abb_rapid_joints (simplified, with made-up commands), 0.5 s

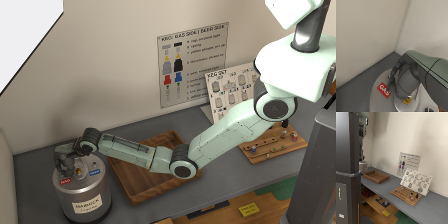R joints -30 34 72 -10 -65 47, 735 377 1011, 6 35 -93, 99 -16 0, 0, tips 22 42 128, 24 68 131, 8 52 82, -13 50 73. Torso joints 761. Base. Camera -234 819 2115, 51 -58 -64, -76 -64 -3
MoveAbsJ [-29.9,33.9,72.1,-10.1,-65.3,46.8], v10, fine, tool0;
g_MoveTo 0.0;
Set_thumb [22.3,42.3,127.9];
Set_index [24.4,68.3,130.8];
Set_middle [7.9,52.5,81.7];
Set_ring [-13.3,49.7,72.5];
Set_torso [761.2];
Set_base [0.0,0.0,0.0];

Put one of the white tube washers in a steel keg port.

MoveAbsJ [-29.8,33.6,72.4,-10.0,-65.3,46.6], v10, fine, tool0;
Set_thumb [21.7,44.5,127.1];
Set_index [25.4,65.8,129.4];
Set_middle [7.8,52.5,82.0];
Set_ring [-13.3,49.8,72.4];
Set_base [0.2,0.0,0.0];
